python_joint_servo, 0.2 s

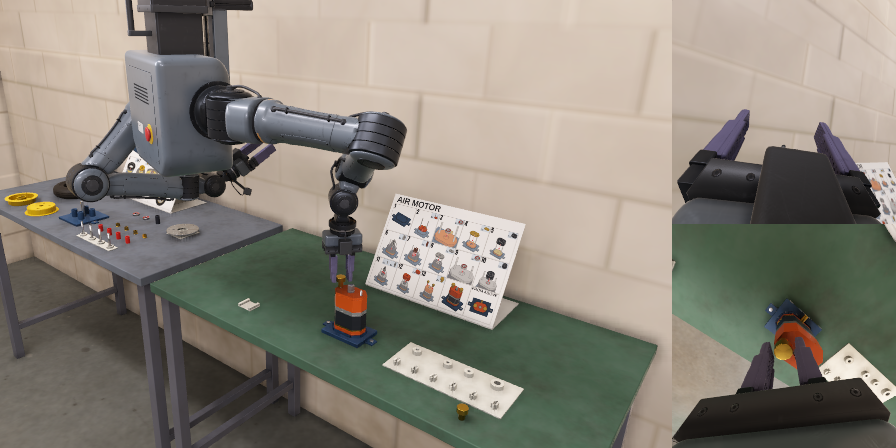R joints 90 62 -122 130 -65 -20 -97, 303 -289 1009, 0 0 -100, 94 -33 0, 31. L joints -52 -6 1 138 -7 35 -4, 328 233 1246, 86 0 51, 0 -100 0, 94. Torso joints 590. Base. Camera -401 -1396 1640, 49 80 -35, 85 -52 2
right.servo_j([1.576, 1.082, -2.131, 2.267, -1.128, -0.344, -1.698])
right.gripper.move(0.031)
left.servo_j([-0.910, -0.102, 0.018, 2.401, -0.124, 0.615, -0.070])
left.gripper.move(0.094)
torso.move(0.590)
base.move(0.000, 0.000, 0.000)

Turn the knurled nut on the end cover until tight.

right.servo_j([1.619, 1.075, -2.172, 2.277, -1.114, -0.336, -2.194])
left.servo_j([-0.912, -0.103, 0.017, 2.410, -0.124, 0.608, -0.069])
torso.move(0.586)
